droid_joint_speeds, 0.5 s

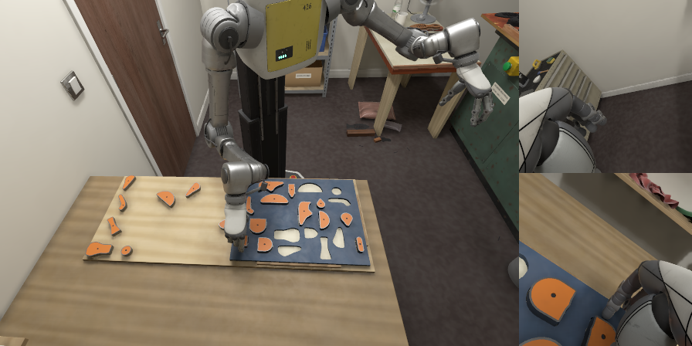R joints -5 12 4 113 -8 -78 35, 484 -441 922, 1 1 -100, 80 -60 0, 29, tips 13 19 134, 17 81 136, 7 47 73, -11 45 64. L joints 23 54 -17 129 40 -91 46, 582 340 1162, 0 0 -100, -100 0 0, 104, tips 9 10 133, 25 -112 135, 6 -113 135, -11 -113 131. Torso joints 914. Base. Camera 892 -568 1737, -58 30 -75, 51 86 -6

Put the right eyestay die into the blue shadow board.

[0.02, 0.01, 0.01, 0.07, 0.01, -0.09, -0.01, 0.72, 0.000, 0.000, 0.000, 0.000, 0.000, 0.000, 0.000, 0.001, 0.006, 0.000, -0.004, 0.009, 0.00, 0.00, 0.00, 0.00, 0.00, 0.00, 0.00, 0.00, 0.000, 0.000, 0.000, 0.000, 0.000, 0.000, 0.000, 0.000, 0.000, 0.000, 0.000, 0.000, 0.000, 0.000, 0.000, 0.000]
